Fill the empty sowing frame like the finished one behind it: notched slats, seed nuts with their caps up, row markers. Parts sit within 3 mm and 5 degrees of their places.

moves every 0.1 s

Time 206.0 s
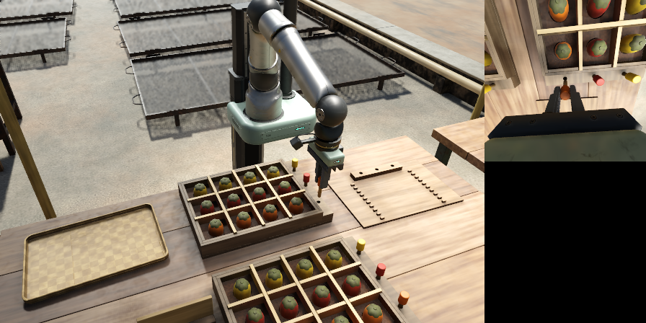C537 R551678460500600500464500593018e511581532

R500517500
R500517500
R501516500
R500514500
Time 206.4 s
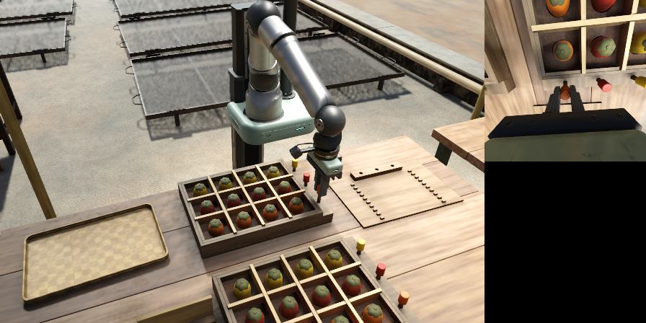C537 R551685460500600499464501593018e510583529

R500512500
R500509500
R500505500
R500502500500500500518
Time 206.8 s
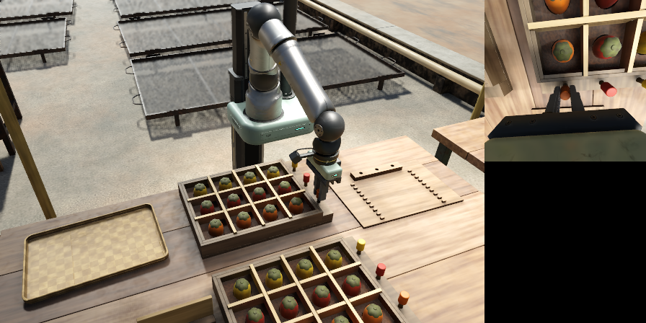C537 R551688460500600499464501593018e511584528

hold
hold
hold
hold
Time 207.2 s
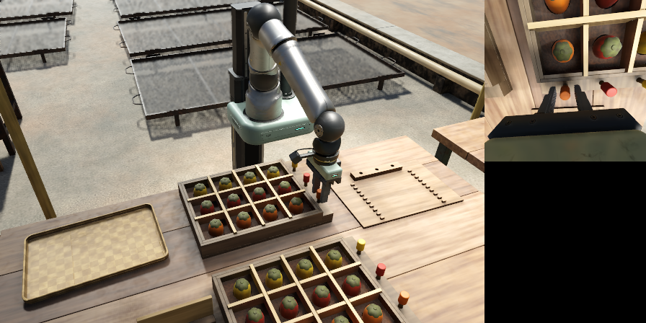C537 R551689460500600499464501593036e511585528

hold
hold
R500492500
R500482500
